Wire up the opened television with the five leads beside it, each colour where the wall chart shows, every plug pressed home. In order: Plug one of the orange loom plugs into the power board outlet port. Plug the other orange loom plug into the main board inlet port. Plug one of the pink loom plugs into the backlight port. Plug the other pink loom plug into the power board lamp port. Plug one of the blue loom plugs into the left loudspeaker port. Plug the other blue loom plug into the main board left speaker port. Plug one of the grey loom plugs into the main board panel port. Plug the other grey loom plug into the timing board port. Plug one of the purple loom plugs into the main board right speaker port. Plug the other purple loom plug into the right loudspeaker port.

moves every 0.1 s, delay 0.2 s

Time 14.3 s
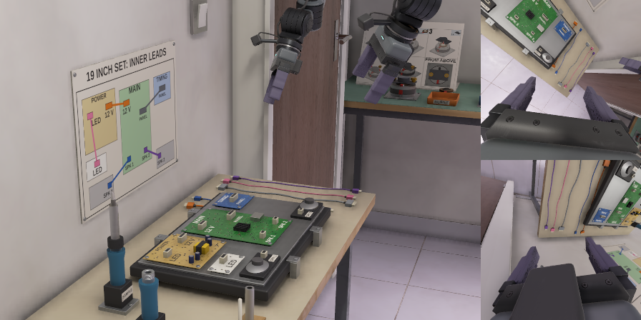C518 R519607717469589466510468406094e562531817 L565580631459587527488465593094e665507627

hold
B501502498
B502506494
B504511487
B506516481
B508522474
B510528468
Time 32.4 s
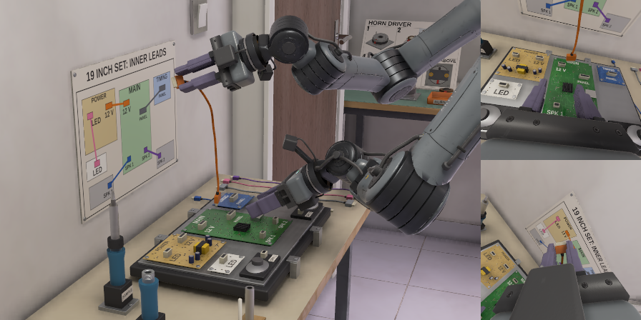C518 R471567585409538516473415546023e578574634 L507633594421553531536500593054e560589494

hold
hold
hold
hold
hold
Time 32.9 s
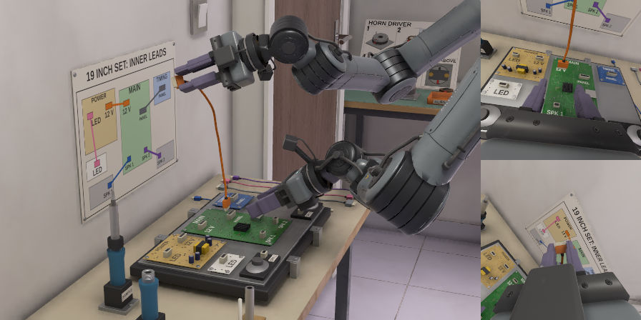C518 R471567585409538516473415546023e578574634 L507633594421553531536500593054e560589494

hold
hold
hold
hold
hold
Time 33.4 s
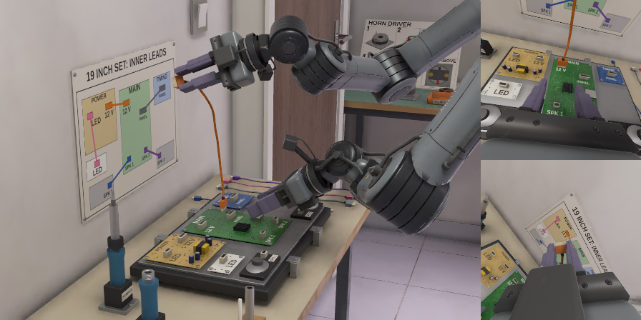C518 R471567585409538516473415546023e578574634 L507633594421553531536500593054e560589494

hold
hold
hold
hold
hold
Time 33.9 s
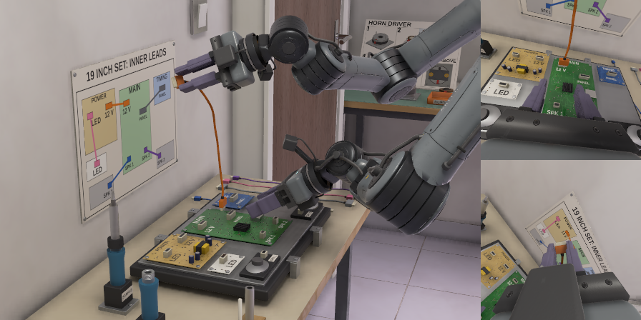C518 R471567585409538516473415546023e578574634 L507633594421553531536500593054e560589494

hold
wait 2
L496500503499498497494
L491501506497496494500
L486500510496494491500
L484500510495493489500
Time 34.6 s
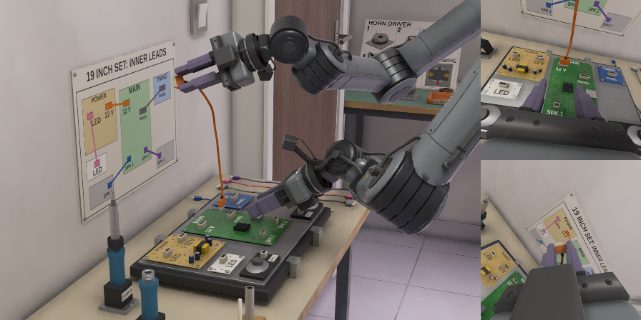C518 R472567585409538516473416546023e578574634 L507634594422555529535500594054e560589494

L487500508496494490500
L491500506497495492500
hold
hold
L500500499
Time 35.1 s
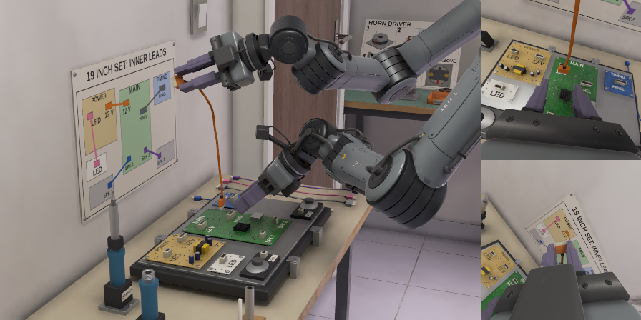C518 R471567585409538516473415546023e578574634 L499634599430570516524502597048e562591505

hold
L499500500
L494500501499500500500
L489500503497500501500
L485499504496500501500
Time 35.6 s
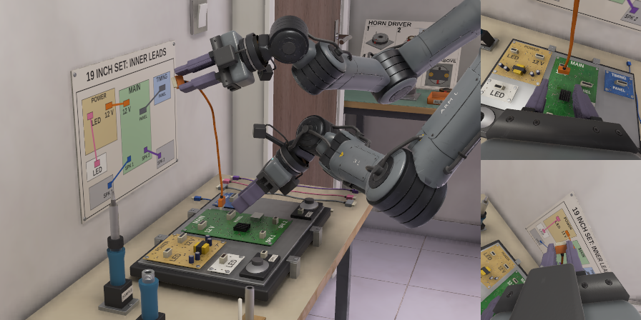C518 R471567585409538516473415546023e578574634 L499634599430570516524502597048e562591505

L484499505496500501500
L486500504
L490501502
hold
L499500500
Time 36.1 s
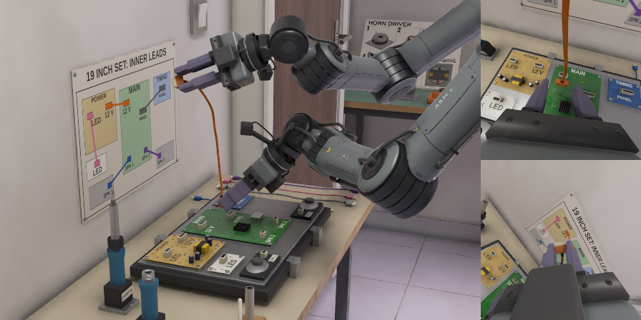C518 R471567585409538516473415546023e578574634 L492634600429570512524508597048e560590510

hold
L500500500500500500460
L500500500500500500460
L500500500500500500460
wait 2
L500499500500500500462
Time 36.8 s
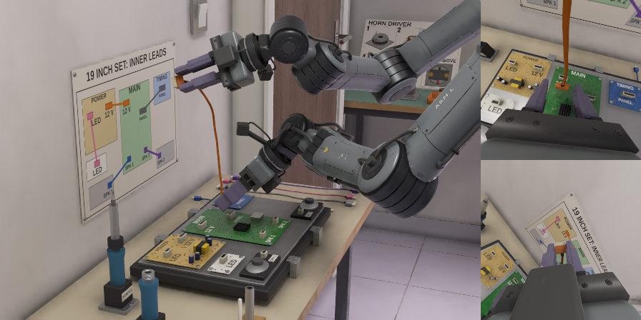C518 R471567585409538516473416546023e578574634 L491634601429570512524508597045e560590511

hold
L500500500
hold
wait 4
R494503502 L494502502501503500500
R488506504 L488504504503505501500
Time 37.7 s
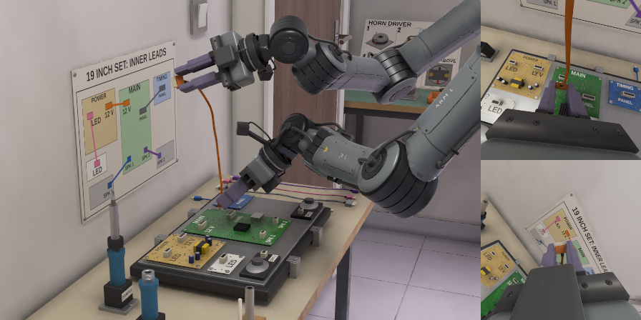C518 R471567585409538516473415546023e578574634 L491634601429570512524508597023e560590511

R482508506e504506489 L482506505505507501500
R479510507 L479508506506509501500
R484513505 L483510505504507500500
R490513504 L490512503502504500500
R495514502 L495511502
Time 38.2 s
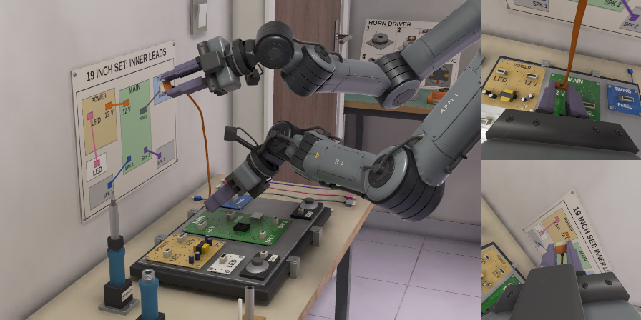C518 R463571588409538516473416546023e580576629 L482637603430568524534502594023e563592511

R498513501 L498510501
R500508500 L499506501
L499502500e503502502
hold
hold
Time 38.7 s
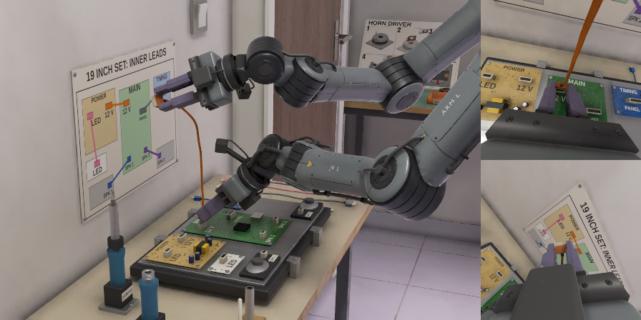C518 R461577588409538516473415546023e581578628 L480642604431567527537501593023e564592512

hold
L500502500
L500504500501499500500
L500505500
L501505499
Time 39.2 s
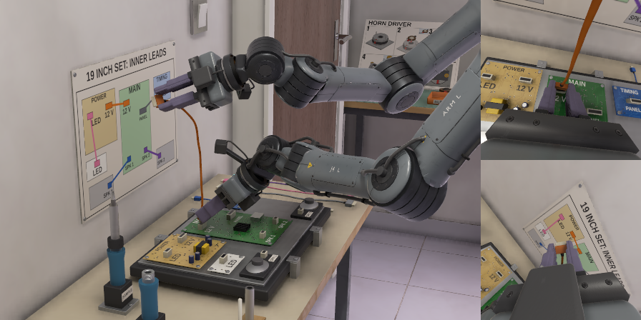C518 R461577589409538516473416546023e581578628 L480642604431567527536501593023e564592513

L501506498
L501507498
L502509498
L502510498
L502512497
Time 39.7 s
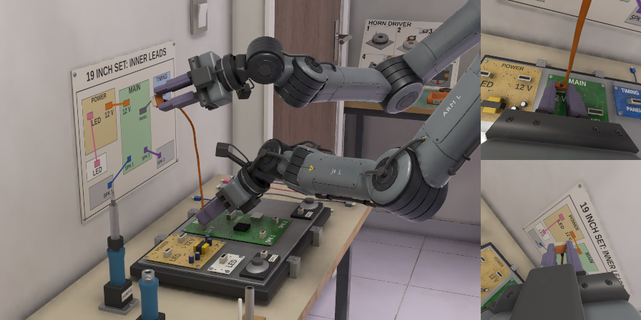C518 R461577589409538516473415546023e581578628 L480643604430566527536499593023e564592512

L502513497
L502513497
hold
hold
hold
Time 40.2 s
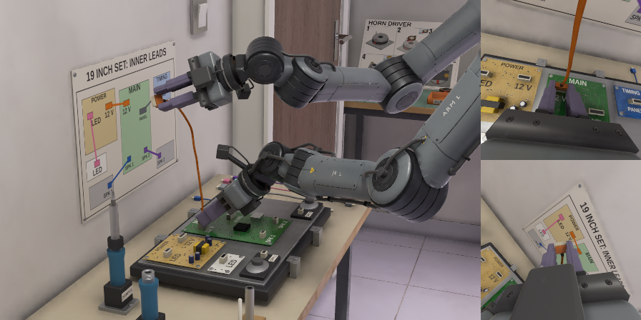C518 R461577589409538516473415546023e581578628 L480645604430565527536499593023e565593512

L502505499
L501502499499500498517
L501501500
hold
hold
R500500500
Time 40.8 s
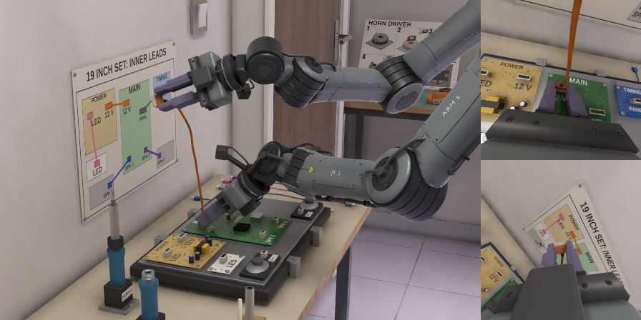C518 R461577589409538516473415546023e581578628 L480645604430566527536500593023e564592513

hold
L501499499
L508492496
L517484492
L525475484500502500500
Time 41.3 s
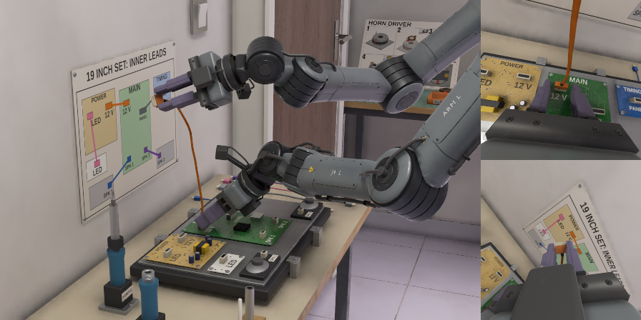C518 R461577589409538516473415546023e581578628 L481645604431567527536500593040e564593513

R500501500501500499500 L530468476500505501500e510505458
R502504499505497498500 L531467468501508502500
R504509499510495496500 L529468464501510502500
R507515500516492494500 L528467462501511502500
R508517500521489492500 L527467463501511502500
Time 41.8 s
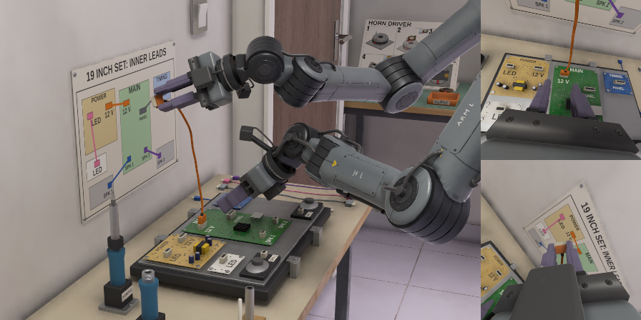C518 R462578589409539516470414541023e581578630 L496629591432565534544499590040e571594487

R510520501523487491500 L527467462501511502500e530494453
R510521501523487491500 L526468461501512502500
R510521500523487491500 L521472456501512502500
R509521499523487491500 L512476451501511502500
R509520499523487491500 L502483447502510501500
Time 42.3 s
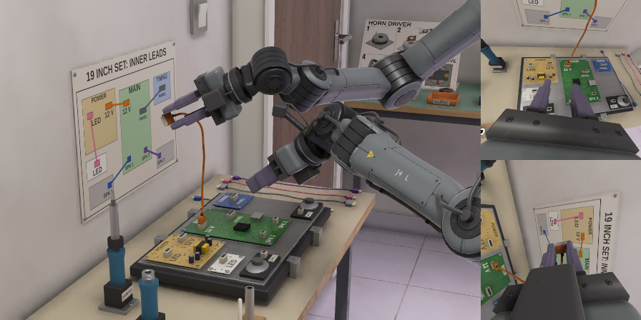C518 R466587589412546514454411501023e582577637 L510612573438562547560500580040e583591466

R509520500524487491500 L494489445502510500500
R510523500524488491500 L490492444501510500500
R511524500523488491500 L489493444501509501500e511438457
R512528500523488491500 L489493447501508501500e513443467
R514533500523488491500 L490493452501508501500e517464480
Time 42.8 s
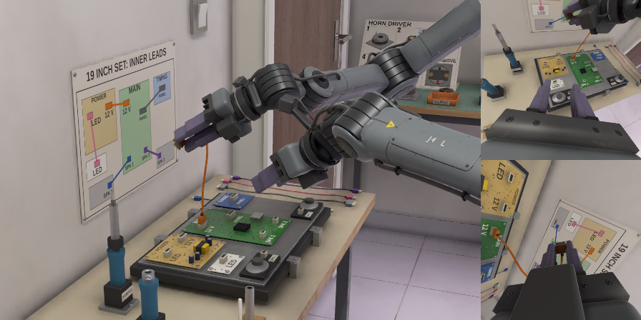C518 R471599588417554516446431452023e581575643 L511604544446559560574500567040e587565436

R514535500523488491500 L491494461501507501500e518485490
R515535500523488490500 L494496472501505501500
R515536500523488490500 L497497485
R514535500523489491500 L499499495
R511533500518491493500
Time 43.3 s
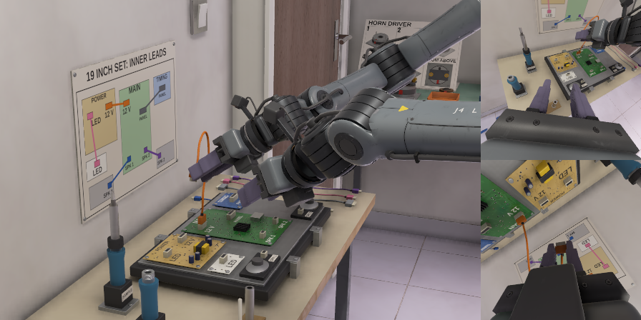C518 R480619588423560523455474415023e579572644 L506600519454557568583500556040e596548426

R507531499511494496500
R503527499505497498500
R501522500
R500513500
hold
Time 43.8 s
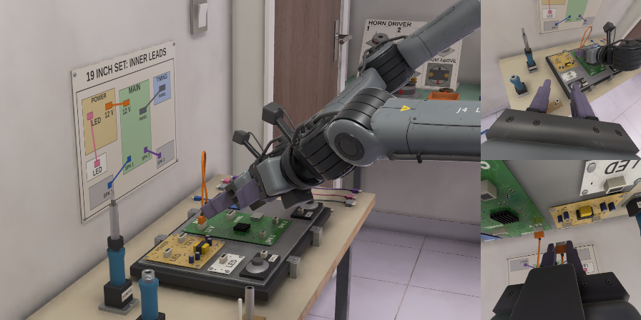C518 R484636588425560528464500407023e578573639 L506600519454557568583500556040e596548426

hold
hold
R496501500
R490502499
R483503498500501500500
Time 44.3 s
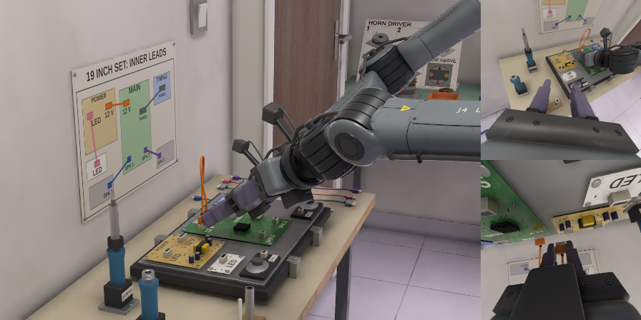C518 R483638588425560528464500407023e578573638 L506600519454557568583500556040e596548426

R478503497
R480504498 L500500499
R484504499
R490506500
R495507500
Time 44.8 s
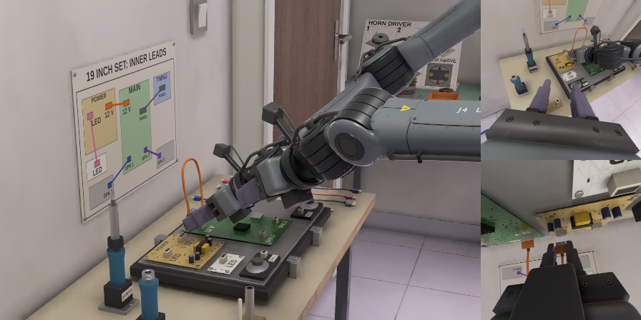C518 R474640587426560529463500407023e576572630 L506600519454557568583500556040e596548426

hold
R500501500
hold
hold
hold
R499502500501500499500
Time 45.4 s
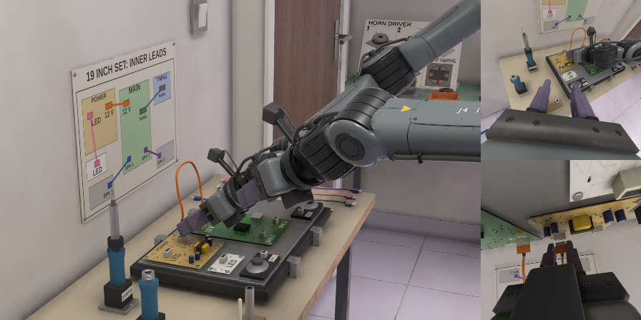C518 R472642587425560529464500407023e575571625 L506600519454557568583500556040e597548426

R499505500
R500506499
R501505500
R502505501
R502505501
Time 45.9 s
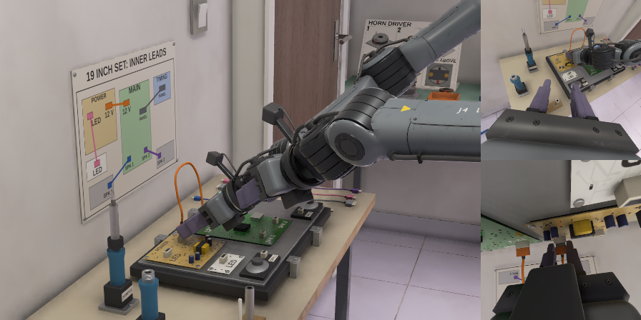C518 R472644587426560529464501407023e576572623 L506600519454557568583500556040e597548426

R502505501
R502506501
R502508501
R502508501
R502507501
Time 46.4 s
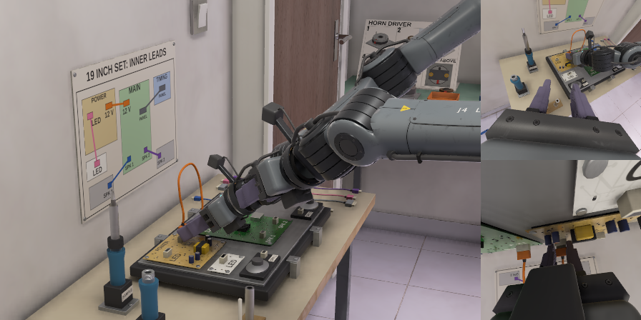C518 R472645587425559529464500407023e576572622 L506600519454557568583500556040e597548426

hold
hold
R503508502
R503509502
R503510502
hold
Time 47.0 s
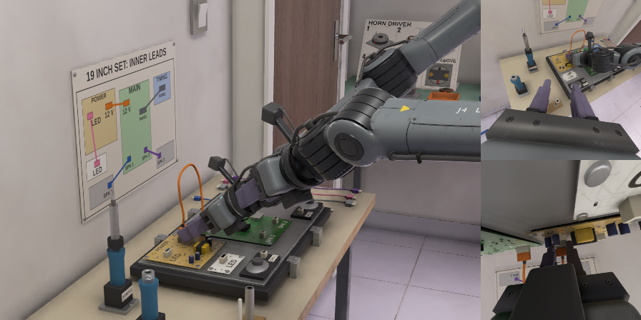C518 R472646587425559529464500407023e576572622 L505600519454557568583500556040e597548426

R504508502
hold
hold
R502505501
R500502500500500498517
hold
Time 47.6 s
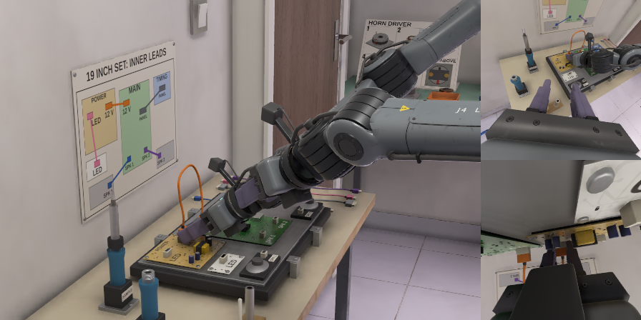C518 R472646587425559529464500407023e576572622 L505600519454557568583500556040e597548426

R500501500 L500500500
hold
hold
hold
R501499498
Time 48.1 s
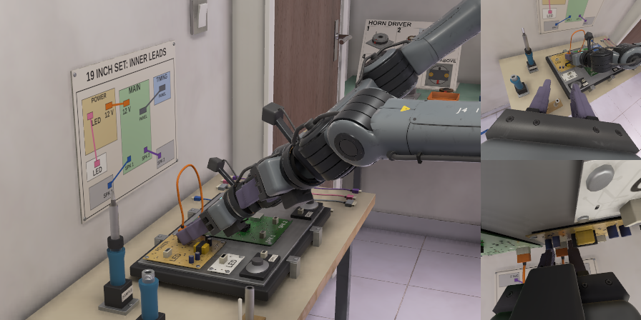C518 R472647588426560530464501407039e576572621 L506600519454557568583500556040e596548426

R509493495
R519484493499500500500
R527472495496500499500e507505540
R532462498494499499500e511505548
R533455502490498499500e517506551
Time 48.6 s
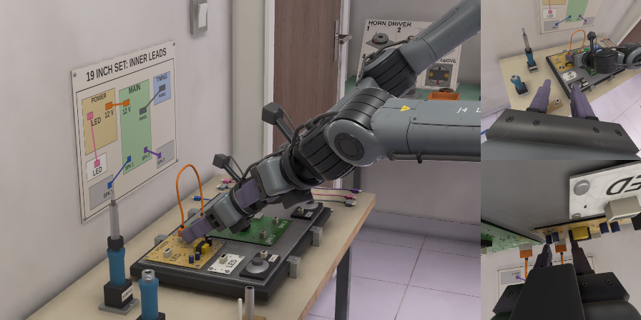C518 R476643585426560529464500407040e576573627 L506600519454557568583500556040e596548426

R532450506487498499500e524510548
R531447509485498500500e533516540
R530448511485498500500
R526456525483503500500
R519467543481511501500
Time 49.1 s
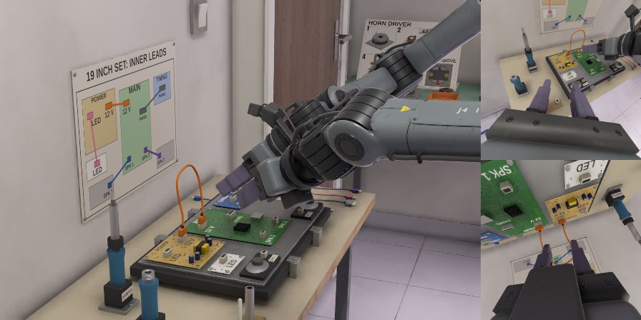C518 R494618587426566513467481407040e588578652 L506600519454557568583500556040e596548426

R511482557481518502500
R504495563481521502500
R500500566481522501500
R500501565482523501500e532519485
R500501564482523502500
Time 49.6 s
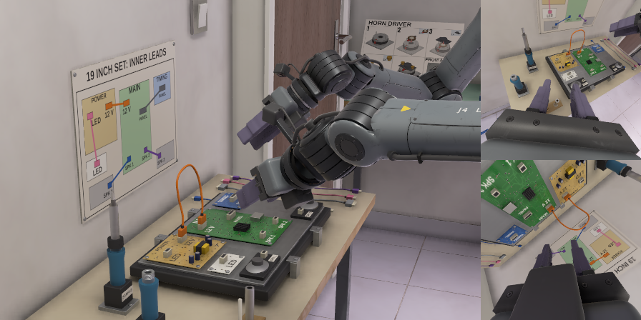C518 R503603610426567506450451429040e613592658 L506600519454557568583500556040e596548426

R500501565482523502500
R500501566482523501500
R500502565482522501490
R499506561482523502500
R498510556481524503500
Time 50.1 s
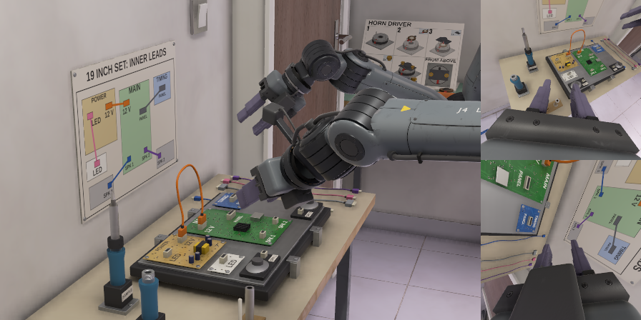C518 R503604646429569513430433476040e624601644 L506600519454557568583500556040e596548426

R496513548479525504500e485499483
R494516539477527506500e485498483 L500500501500500500508
R492519534477527507500 L500505505500498500500
R491520534477527507500 L501511511500494500500
R491521534477528507500 L501520521501490501500
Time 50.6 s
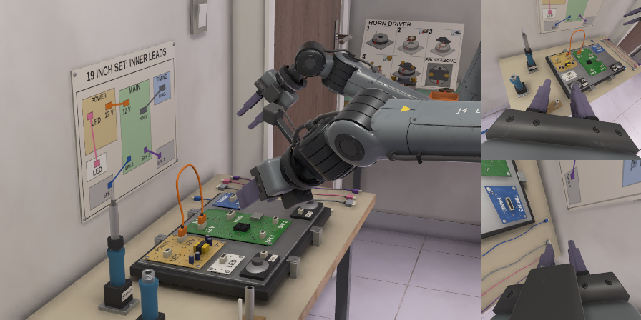C518 R501611676431571518440432542030e615601630 L506600519454557568583500556040e596549426

R491521533476528507500 L501527528501486501500
R491522533476527507500 L502530531501484501500
R491521533477527507500 L502531533501483501500
R491521532478527507500 L503532534501483501500
R491522529478526507500 L503533534501483502500
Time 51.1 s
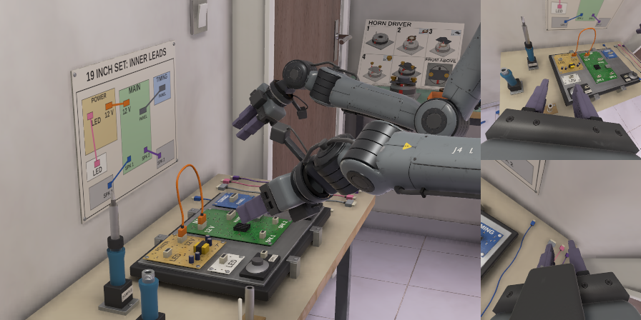C518 R497622693432570520478454586030e606597627 L506611530440556558570500572048e597564433

R490526523481522506500 L503532532501483502500
R488529517484518505500 L503530530501484501500
R488529510488514504500 L503525524500487500500
R489525505491510503500 L503517516500490500500e501516530
R492516501495506501500 L501509507e495506513
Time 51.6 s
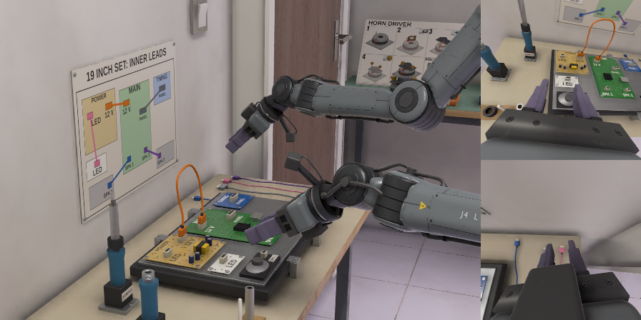C518 R492637707433571523523491597030e593589631 L507629549424553538544499590048e609593461

L500504501499498501500e497502504
R500500499500500500500 Le500501501
R501500500
L500500500
R499506500
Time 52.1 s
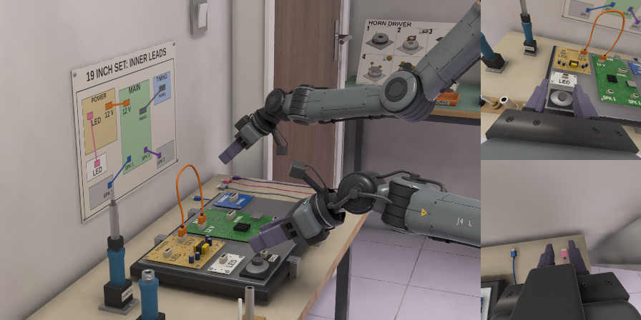C518 R489644708434571523532500595030e590586635 L508633553421553530536500593048e609597469

R500516500500499500500
R502524500
R502527500500499501500
R501523500
R500516500500499500500
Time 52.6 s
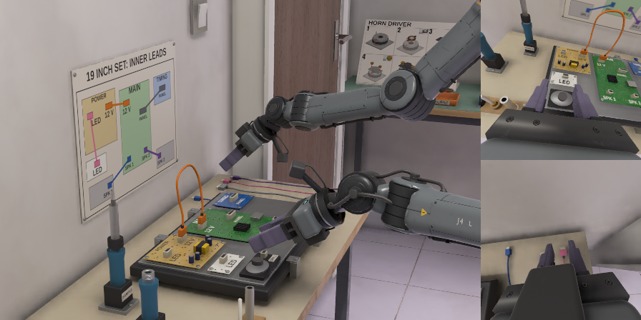C518 R489652708433571522531500595030e590585639 L508633553421553530536500593048e609597469

R500509500
R500505500
hold
hold
R500500500500500500470
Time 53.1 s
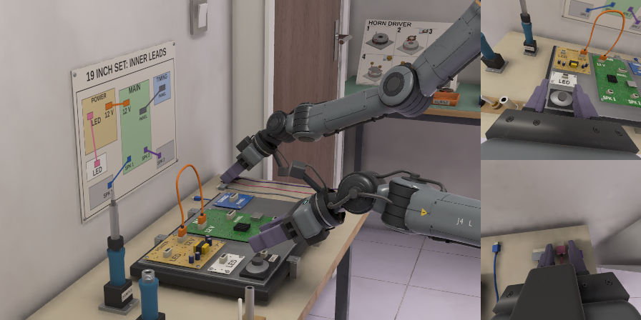C518 R489658708433571522530500595030e590584643 L508633553421553530536500593048e609597469

hold
hold
hold
hold
hold
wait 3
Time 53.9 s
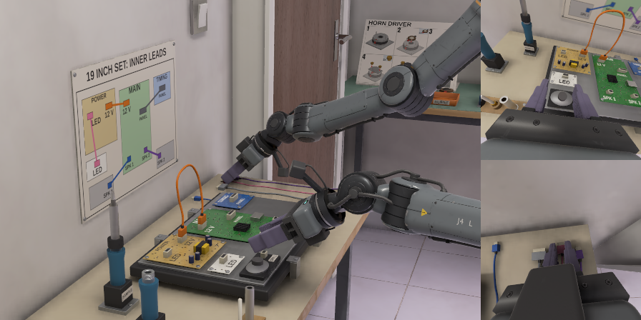C518 R490658708433571522530500595017e590584643 L508633553421553530536500593048e609597469

hold
R500489500502498500500e500502491
R501476500505496500500e502506482
R502462498508493500500
R502451498511491500500
R502445499512490500500
R502444499512490500500
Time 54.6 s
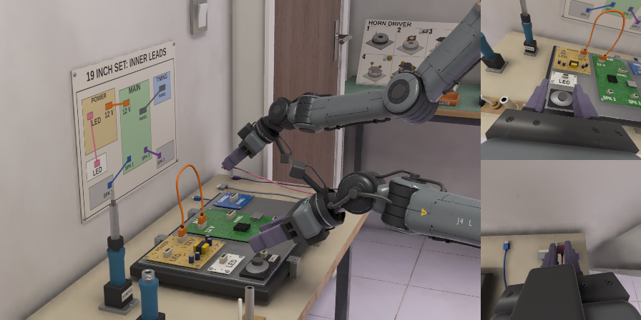C518 R490643708431568523521488597017e593588634 L508633553421553530536500593048e609597469

R502443498513489499500e505505492
R502443498513489499500
R502443498512490500500
R503445498512489500500
R510453492514487502500
